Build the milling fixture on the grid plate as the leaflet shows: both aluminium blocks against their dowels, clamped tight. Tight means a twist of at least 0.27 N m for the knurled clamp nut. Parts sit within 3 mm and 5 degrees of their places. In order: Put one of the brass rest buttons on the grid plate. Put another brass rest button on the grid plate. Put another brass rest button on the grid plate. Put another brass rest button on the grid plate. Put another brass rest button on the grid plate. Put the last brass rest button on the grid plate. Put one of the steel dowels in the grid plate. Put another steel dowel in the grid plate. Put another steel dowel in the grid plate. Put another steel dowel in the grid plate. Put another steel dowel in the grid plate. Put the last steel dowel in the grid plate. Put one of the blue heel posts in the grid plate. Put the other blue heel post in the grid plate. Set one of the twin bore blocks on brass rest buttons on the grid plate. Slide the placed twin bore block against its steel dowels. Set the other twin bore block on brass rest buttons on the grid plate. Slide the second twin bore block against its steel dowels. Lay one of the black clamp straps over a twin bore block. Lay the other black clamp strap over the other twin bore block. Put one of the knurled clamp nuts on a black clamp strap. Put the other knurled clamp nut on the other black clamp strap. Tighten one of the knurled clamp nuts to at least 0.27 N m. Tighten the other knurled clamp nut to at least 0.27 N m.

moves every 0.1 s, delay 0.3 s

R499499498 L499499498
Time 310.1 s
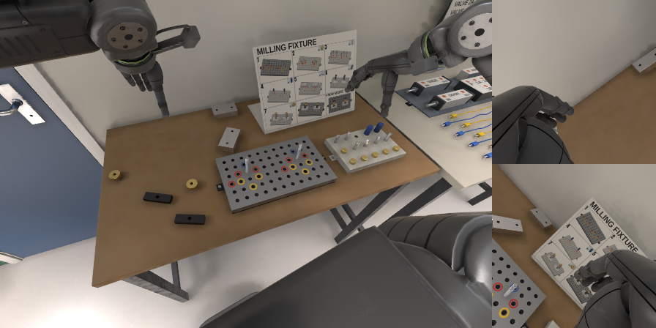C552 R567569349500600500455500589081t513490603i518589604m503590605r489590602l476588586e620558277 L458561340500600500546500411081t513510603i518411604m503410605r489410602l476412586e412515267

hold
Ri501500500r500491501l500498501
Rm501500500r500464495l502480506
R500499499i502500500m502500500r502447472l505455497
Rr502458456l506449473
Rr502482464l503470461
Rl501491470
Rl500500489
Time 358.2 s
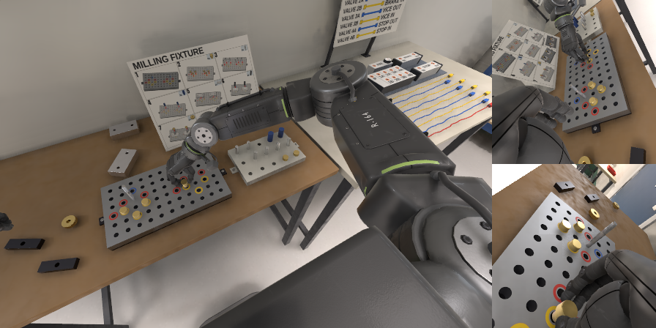C552 R456631336500600500403500474013t513527604i520552605m505552605r492536547l482535543e545557336 L384592277500600500438500421081t513510603i518411604m503410605r489410602l476412586e380549187

R501505500
R502505500
R502505499
R502506499
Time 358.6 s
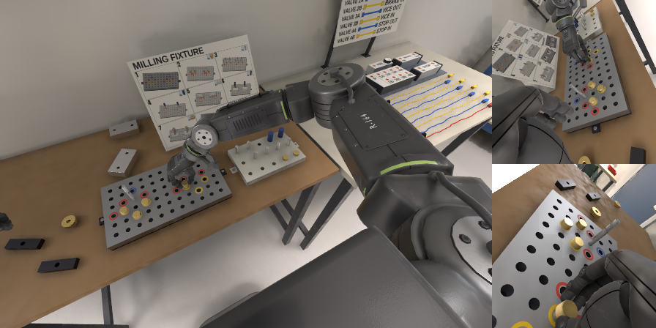C552 R456633336500600500404500474013t513527604i520552605m505552605r492536547l482535543e545558336 L384592277500600500438500421081t513510603i518411604m503410605r489410602l476412586e380549187

R502505500
hold
hold
hold
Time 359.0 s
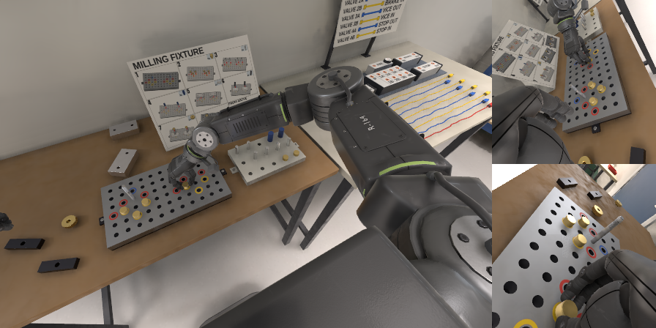C552 R456635336500600500404500474012t513527604i520552605m505552605r492536547l482535543e545560336 L384592277500600500438500421081t513510603i518411604m503410605r489410602l476412586e380549187

Rt502512497i499492498m500494498
R501499499t501504499i500497499m500498499
Rt500499500i500501500m500501500
R501497499t500499500m500501500
R501484499t500499500i499502500m500502500e502490501
R503468500500501500500t500501500i499500500m500499500e506480502
R511449503500504500500t500498500i500503500m500502500e517467502 Le499500502
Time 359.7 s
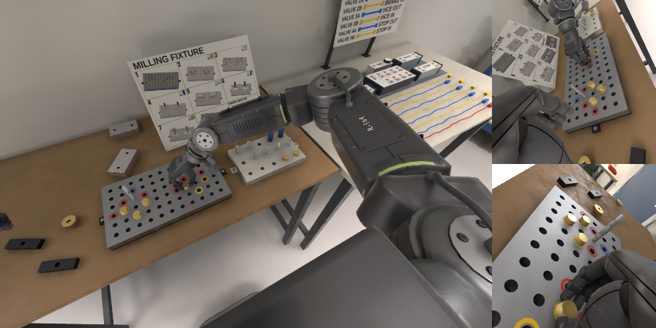C552 R456635336500600500403500474015t513526604i520552606m505553605r492536547l482535543e545560336 L384592277500600500438500421081t513510603i518411604m503410605r489410602l476412586e380549187

R523441507500508500500t500494500i500506500m500505500r500500501l500500501e530461500
R544453515500512500500r500498505l500498505e549466496
R563473521499516500500l500499503e561479491
R576493525499518500500m500502500r500499503e570491485
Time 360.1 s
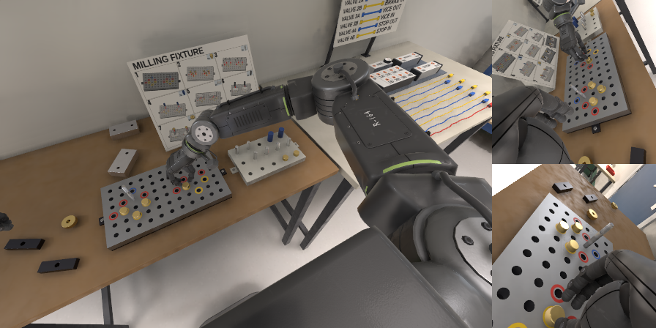C552 R456627336500600500403500475017t513525604i520554606m505554605r492536547l482535543e547555336 L384592277500600500438500421081t513510603i518411604m503410605r489410602l476412586e380549187

R581505527499519500500m500501500r500500502l500500501e570499480
R583511528499519499500
R583512528499520499500r500500502
R583513528500520499500r500500503l501499503
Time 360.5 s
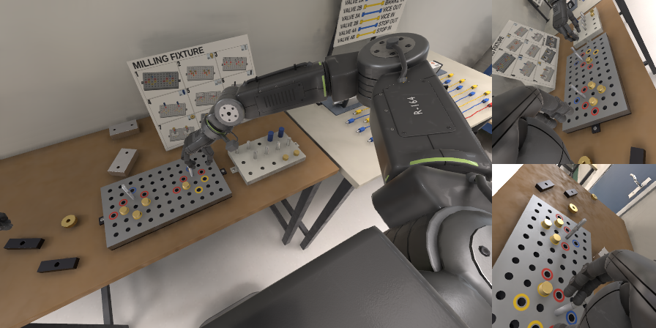C552 R473615342499600501400500490028t513519604i520560606m505560605r492534552l482534546e565545334 L384592277500600500438500421081t513510603i518411604m503410605r489410602l476412586e380549187

R583513528500520499500
R584513528500519499500e551509463
R583514528500519499500e543507464
R576521525500519499500
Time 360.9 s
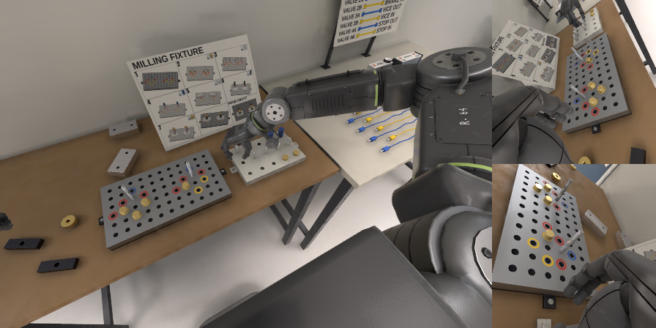C552 R498619351499600500401499512028t512519604i520560606m505560605r492534554l482533548e586547325 L384592277500600500438500421081t513510603i518411604m503410605r489410602l476412586e380549187

R564529521500517499500
R544535514500512499500
R524535507
R509525502
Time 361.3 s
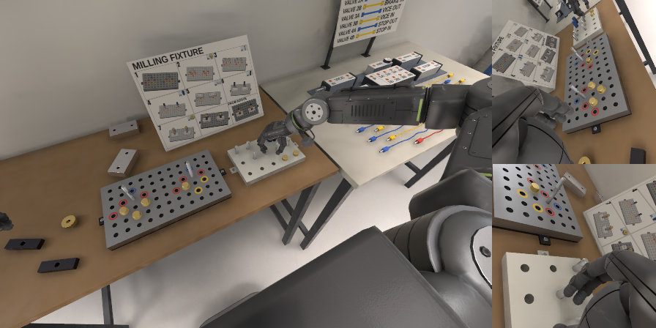C552 R524624361500600500405499533028t512519604i520560606m505560605r492534556l482532550e601551314 L383592277500600500438500421081t513510603i518411604m503410605r489410602l476412586e379549188

hold
R501504500
hold
hold
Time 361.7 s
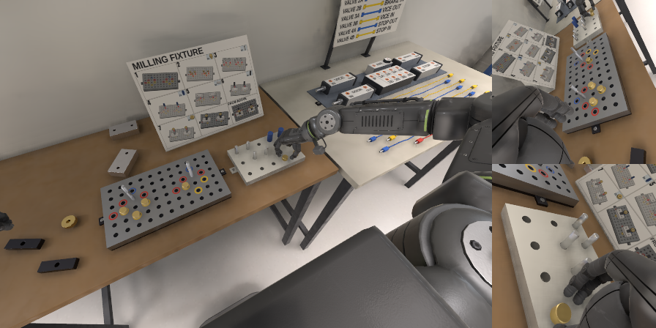C552 R535634364500600500409500542028t513519604i520560606m505560605r492534556l482532550e603553312 L383592277500600500439500421081t513510603i518411604m503410605r489410602l476412586e379549188

hold
R499500499t500504500i500495500m500495500
R498501499t500507500i500494500m500492500
Rt500509500i500494500m500495500
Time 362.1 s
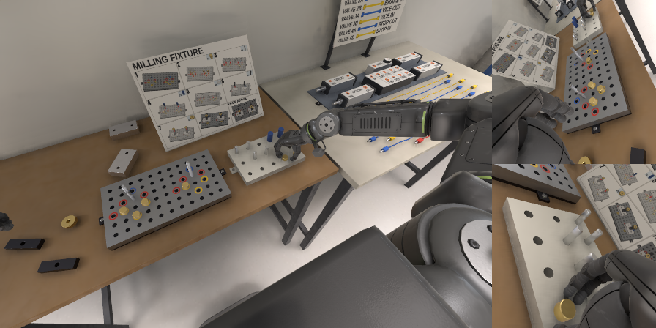C552 R535636365500600500409500542028t513519604i520560606m505560605r492534556l482532550e602554312 L383592277500600500438500421081t513510603i518411604m503410605r489410602l476412586e379549188

Rt500504500i500494500m500495500
Rt500499500i500498500m500499500
Rt501505498i500496498m500496498r500500499l500501499
Rt502513496i499494497m500494497r500500497l500500498
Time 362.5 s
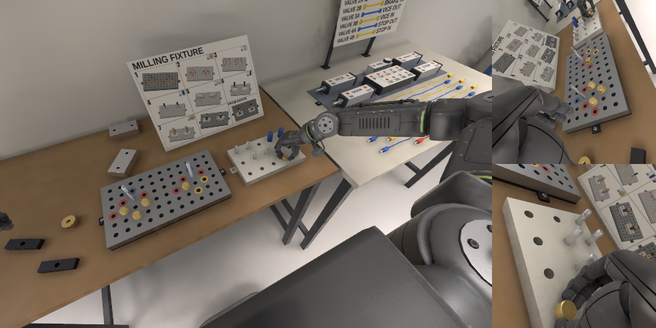C552 R535636364501600500409500542017t513525604i520554606m505554605r492534556l482532550e602554312 L384592277500600500438500421081t513510603i518411604m503410605r489410602l476412586e379549188

Rt502518494i499492497m500493497
R500496499t501516495r500500497l501500498
R500490499t501516495m499493498l501501498
R499478498500501501500i498492498m499492497r500500498
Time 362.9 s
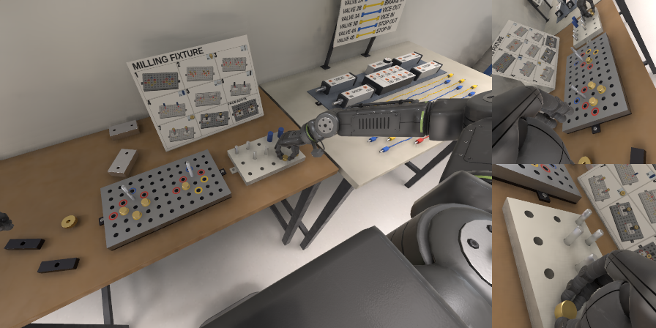C552 R534636364501600500409500542013t513526604i520552605m505552605r492534554l482533549e602554312 L384592277500600500438500421081t513510603i518411604m503410605r489410602l476412586e379549188

R494469496500502501500r500500498l500500498
R477468489500506500500r500500498l500500498
R457474480500511500500
R440483472500514500500r500500498l500500498e481494521
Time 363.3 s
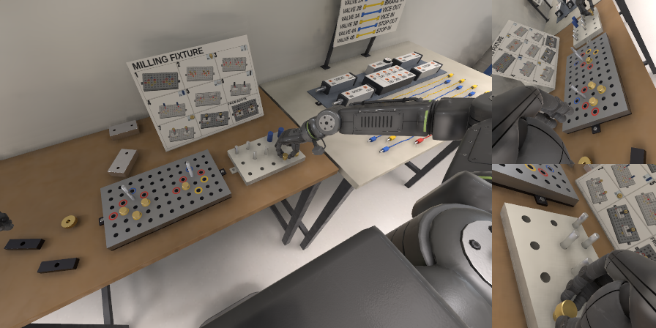C552 R534632364500600500410500543012t513527604i520552605m505552605r492534551l483533546e603553311 L384592277500600500438500421081t513510603i518411604m503410605r489410602l476412586e379549187

R431490468500516500500e469494531
R427494466500517501500
R426495465500517501500r499501499l500501499
R426495465501518502500
